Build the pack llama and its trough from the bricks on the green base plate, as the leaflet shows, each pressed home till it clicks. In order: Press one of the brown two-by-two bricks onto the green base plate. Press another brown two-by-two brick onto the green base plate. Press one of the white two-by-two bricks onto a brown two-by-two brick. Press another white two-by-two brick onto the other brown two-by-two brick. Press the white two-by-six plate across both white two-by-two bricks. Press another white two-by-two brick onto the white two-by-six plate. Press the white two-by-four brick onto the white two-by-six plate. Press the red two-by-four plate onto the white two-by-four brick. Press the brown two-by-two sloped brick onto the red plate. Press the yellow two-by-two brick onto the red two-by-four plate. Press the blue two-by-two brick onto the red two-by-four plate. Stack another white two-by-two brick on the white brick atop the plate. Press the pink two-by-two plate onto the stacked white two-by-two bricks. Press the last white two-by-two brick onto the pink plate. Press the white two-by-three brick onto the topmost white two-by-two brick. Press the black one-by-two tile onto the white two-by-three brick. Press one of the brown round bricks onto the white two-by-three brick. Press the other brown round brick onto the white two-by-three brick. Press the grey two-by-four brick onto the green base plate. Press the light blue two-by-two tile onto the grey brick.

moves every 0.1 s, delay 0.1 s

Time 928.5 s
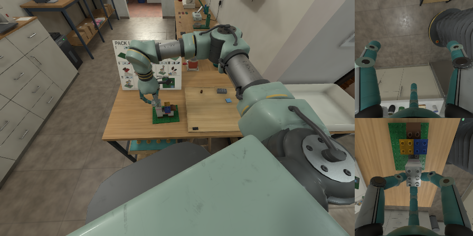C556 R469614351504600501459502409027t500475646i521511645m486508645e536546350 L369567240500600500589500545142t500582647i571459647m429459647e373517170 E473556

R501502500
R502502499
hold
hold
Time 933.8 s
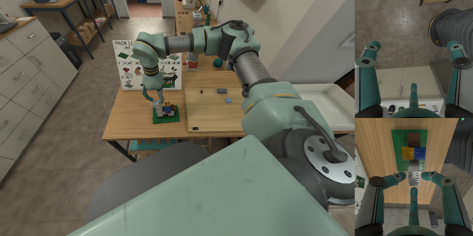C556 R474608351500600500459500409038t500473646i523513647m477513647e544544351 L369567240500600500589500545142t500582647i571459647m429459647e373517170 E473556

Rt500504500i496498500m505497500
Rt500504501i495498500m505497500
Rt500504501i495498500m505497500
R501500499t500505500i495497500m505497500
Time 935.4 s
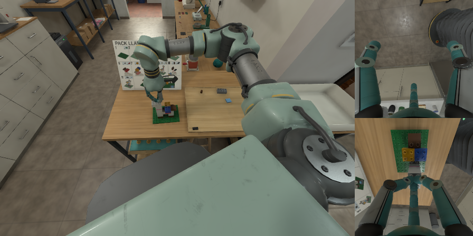C556 R474611352500600501459501409000t500493646i507504647m495504647e544546351 L369567241500600500589500545142t500582647i571459647m429459647e373517171 E473556

Rt500513493i482490488m518489488
R501508499
R501502499
R501497498
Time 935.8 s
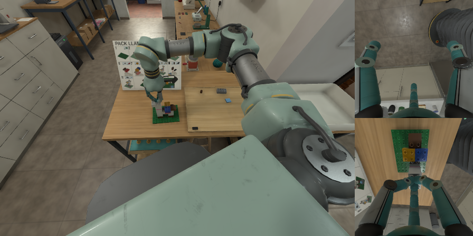C556 R474611353500600501459501409000t500494646i506503647m495504647e544546352 L369567241500600500589500545142t500582647i571459647m429459647e373517172 E473556

R502492498
R502491498
hold
hold
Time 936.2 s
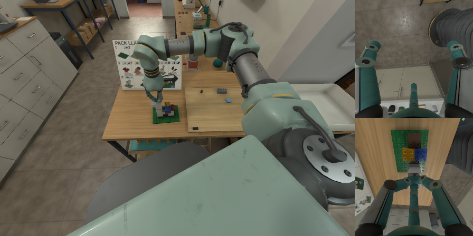C556 R474610352500600500459500409000t500493646i506503647m495503647e545544351 L369567240500600500589500545142t500582647i571459647m429459647e373517170 E473556

Rm518489487
hold
hold
Ri483491489m517490488
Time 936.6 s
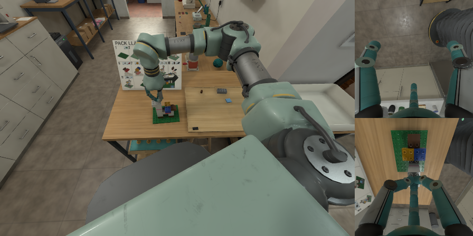C556 R474609352500600500459500409000t500493646i506503647m495503647e545544351 L369567240500600500589500545142t500582647i571459647m429459647e373517170 E473556

R501499500t500501500i493497496m507496496
Rt500480506i519511506m482510506
Rt500445506i546527506m455526506
Rt500430500i556533502m441535501
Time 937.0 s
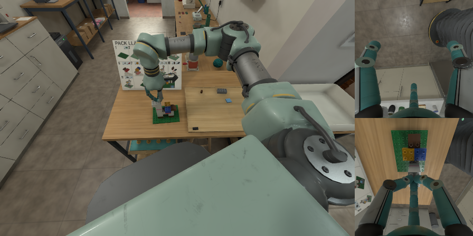C556 R474609352500600500459500409032t500474652i521511652m481511652e545544351 L369567240500600500589500545142t500582647i571459647m429459647e373517170 E473556

Ri544525498m452528497
Ri529516493m472516494
Rt500490496i515509494m485508494
hold
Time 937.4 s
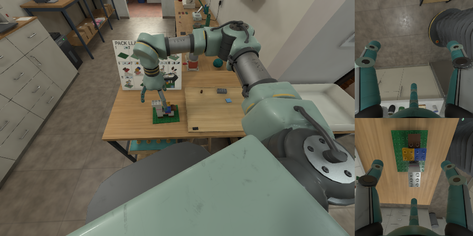C556 R474609352500600500459500409140t500420648i567538649m434539649e545544351 L369567240500600500589500545142t500582647i571459647m429459647e373517170 E473556

Ri504503498
hold
R501495499t500512500i493496500m506496500
R501490499t500513500i489494500m510494500
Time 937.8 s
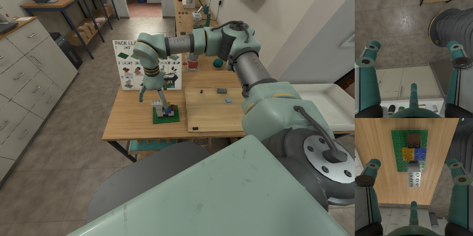C556 R474609352500600500459500409142t500418647i571541647m429541647e545544351 L369567240500600500589500545142t500582647i571459647m429459647e373517170 E473556

R506486497500497500500t500512500i490494500m510494500
R514486493500492500500t500507499i491495499m509495499
R524492489500483500500t500505500i490494500m509495500
R534503484500473500500t500505500i490494500m510494500
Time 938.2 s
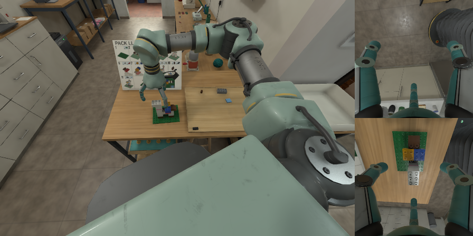C556 R476606351500600500463500407117t500433647i557533647m442533647e546542351 L369567240500600500589500545142t500582647i571459647m429459647e373517170 E473556

R541513480500465500500t500505500i490494500m511494500
R545519478500461500500t500507500i490494500m510494500
R546521477499459500500t500508500i490494500m510494500
R546522477499458500500t500508500i490494498m510494499
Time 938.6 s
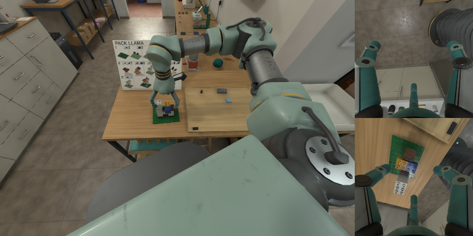C556 R487609345500600501496501400094t500440647i546526647m454527647e556542350 L369567240500600500589500545142t500582647i571459647m429459647e373517170 E473556

R546522477499458500500t500508500i490494494m510494495e539503492
R546522477500457500500t500508500i490494490m510494491
R546522477500458500500t500508500i495497494m508495491
R546522477500458500500t500511495i496498494m504498494
